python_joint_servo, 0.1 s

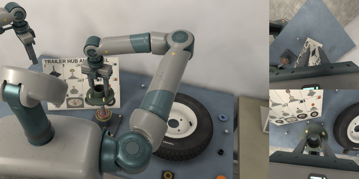R joints 106 24 -99 117 -78 81 -77, 496 -47 264, 0 0 -100, -22 -98 0, 58. L joints 112 46 -106 92 -75 90 -4, 638 317 322, -1 0 -100, 74 67 -1, 37. Torso joints 747. Base. Camera -266 -266 1086, 69 5 -72, 8 -100 1
right.servo_j([1.855, 0.413, -1.732, 2.034, -1.360, 1.415, -1.336])
right.gripper.move(0.058)
left.servo_j([1.961, 0.808, -1.845, 1.611, -1.302, 1.576, -0.066])
left.gripper.move(0.037)
torso.move(0.747)
base.move(0.000, 0.000, 0.000)

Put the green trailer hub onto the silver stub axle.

right.servo_j([1.847, 0.420, -1.737, 2.037, -1.371, 1.411, -1.339])
right.gripper.move(0.048)
left.servo_j([1.961, 0.811, -1.846, 1.616, -1.303, 1.574, -0.064])
torso.move(0.748)
